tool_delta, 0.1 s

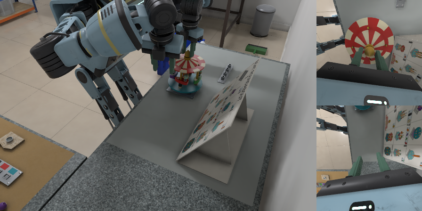R 18 420 650, 6 97 25, 96 2 -30, 42. L 134 551 979, 0 100 0, 71 -1 -70, 36. Base. Camera 1549, 0 66 75, 100 0 0

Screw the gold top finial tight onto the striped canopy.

R500500499500500500500 L500500500500500499500 B500500500
